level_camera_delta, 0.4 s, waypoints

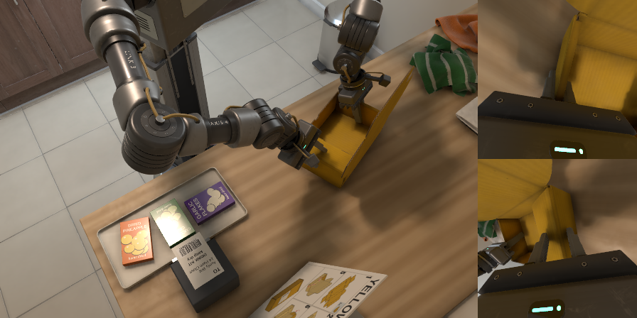R 168 886 586, 58 80 15, -53 51 -68, 36. L 319 945 764, 29 93 -21, -60 1 -80, 9. Base. Camera 1825, -4 83 55, 100 5 0

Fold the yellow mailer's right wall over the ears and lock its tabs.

R507515506473500521499 L501508500499500499498 B500500500
